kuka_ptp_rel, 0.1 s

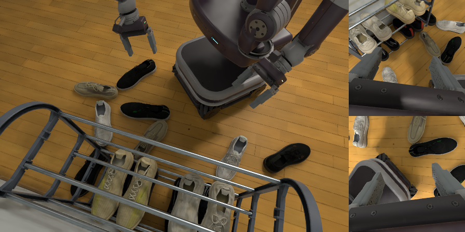R joints -11 28 11 107 35 39 108, 421 -35 456, -6 35 -93, 81 -53 -25, 94. L joints 109 -6 43 144 75 53 -15, 193 328 482, 80 5 -60, -8 -98 -18, 94. Torso joints 202. Camera 574 552 1063, -20 -40 -90, -89 45 0

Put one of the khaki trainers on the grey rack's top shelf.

R: PTP_REL {A1 -0.02, A2 -0.05, A3 0.03, A4 0.07, A5 0.04, A6 -0.05, A7 -0.03}
L: PTP_REL {A1 -1.66, A2 0.60, A3 -0.04, A4 -1.01, A5 -0.39, A6 -1.08, A7 0.08}
